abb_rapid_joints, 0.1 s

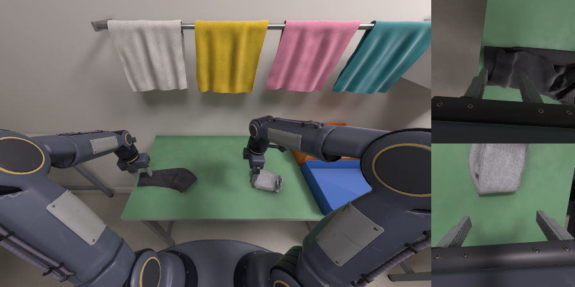R joints -29 19 -15 105 -16 62 116, 415 -151 108, 0 0 -100, -100 4 0, 110. L joints 9 20 -9 103 -17 53 1, 427 339 42, 1 -5 -100, 14 -99 5, 51. Torso joints 386. Base. Head 0 45. Camera 54 1 622, 71 0 -71, 0 -100 0
T_ROB_R: MoveAbsJ [-29.2,19.3,-15.0,104.9,-16.4,62.4,115.6], vmax, fine, tool0;
T_ROB_R: g_MoveTo 109.7;
T_ROB_L: MoveAbsJ [8.7,19.7,-8.7,102.5,-16.7,53.5,0.8], vmax, fine, tool0;
T_ROB_L: g_MoveTo 50.7;
Set_torso [385.8];
Set_base [0.0,0.0,0.0];
Set_head [0.1,45.1];

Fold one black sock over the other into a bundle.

T_ROB_R: MoveAbsJ [-28.4,18.6,-16.0,105.2,-16.5,62.5,116.2], vmax, fine, tool0;
T_ROB_L: MoveAbsJ [8.8,19.8,-8.7,102.7,-16.7,53.1,0.8], vmax, fine, tool0;
T_ROB_L: g_MoveTo 51.2;
Set_base [-0.1,0.1,0.0];
